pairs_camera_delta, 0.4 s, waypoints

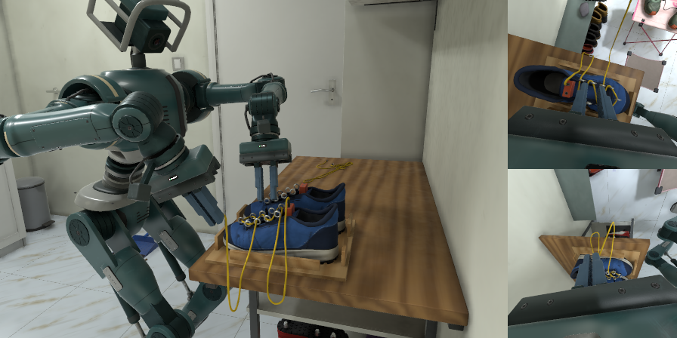R -68 81 662, 49 76 43, -86 34 39, 4. L 29 58 862, 3 98 -20, -96 8 28, 18. Base. Camera 435, -3 -96 -27

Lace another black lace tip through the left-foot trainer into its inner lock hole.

R: position x=+51 y=+3 z=+94 rotation rx=+5.0 ry=-3.8 rz=-10.2 grip=-4 | L: position x=-12 y=+17 z=-8 rotation rx=+0.2 ry=+0.0 rz=-0.3 | base forward=+0 left=+0 turn_left=+0.0
